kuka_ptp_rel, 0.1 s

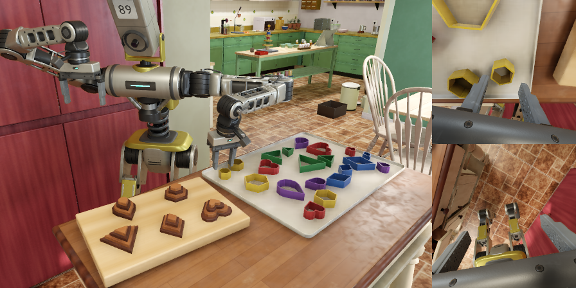R joints 127 36 -90 112 -54 98 -102, 325 -106 252, 0 0 -100, 0 -100 0, 110. L joints 106 85 -106 122 101 -93 71, 305 341 54, -15 -10 -98, 56 -83 0, 48. Torso joints 402. Base. Camera 1271 460 546, -91 -13 -40, -15 99 1

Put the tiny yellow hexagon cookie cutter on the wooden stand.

L: PTP_REL {A1 -0.19, A2 0.27, A3 -0.09, A4 0.25, A5 -0.69, A6 0.35, A7 -0.03}
